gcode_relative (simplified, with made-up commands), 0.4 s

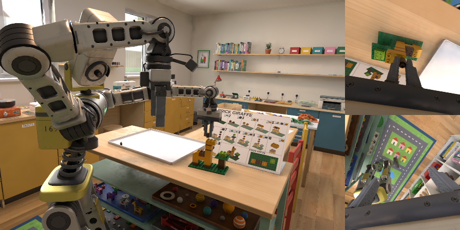R 279 -373 382, 0 0 -100, 0 -100 0, 110. L 592 91 186, 0 0 -100, -81 59 1, 15. Base. Camera 207 -957 514, 18 96 -21, 98 -18 4

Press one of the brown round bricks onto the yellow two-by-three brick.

T2 G91 G1 X0.3 Y-0.2 Z-11.0 A0.0 B0.0 C0.0 S0.0
